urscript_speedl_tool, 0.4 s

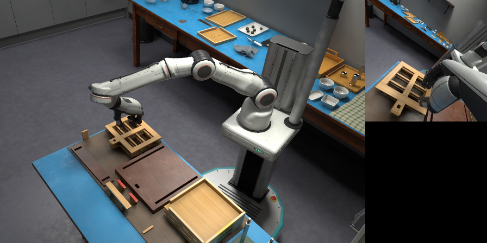R -181 1088 1237, -4 100 5, 76 0 65, 34, tips 21 39 176, 33 94 178, 9 95 178, -14 57 94, -30 55 84. Base. Camera 1255, 5 65 76, 100 -7 0

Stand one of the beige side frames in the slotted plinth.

speedl(in_tool([-0.008, -0.030, 0.104, -0.04, -0.12, -0.02]), a=5)
rq_move(188)
set_thumb([0.000, 0.000, 0.000])
set_index([0.000, 0.000, 0.000])
set_middle([0.000, 0.000, 0.000])
set_ring([0.000, 0.000, 0.000])
set_little([0.000, 0.000, 0.000])
set_base([0.000, 0.000, 0.000])
